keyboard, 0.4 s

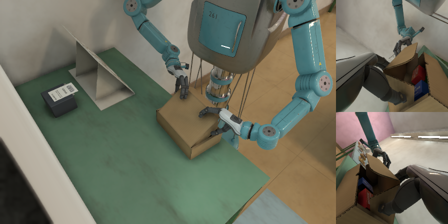R 66 721 748, -2 70 -71, 29 -67 -68, 65, tips 15 8 125, 21 88 125, 4 87 125. L 170 721 597, -67 70 24, 52 68 -52, 70, tips 15 -4 125, 21 -89 125, 4 -89 126. Base. Camera 849, 1 74 67, 100 -2 0

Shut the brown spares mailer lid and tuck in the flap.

R> a14 r23 s1 i2 e6 l4 x7 thumb 0 3 0 index 0 -3 0 middle 0 -2 0 L> a4 r11 s8 i1 q4 l3 x8 thumb 0 -3 0 index 0 4 1 middle 0 2 0
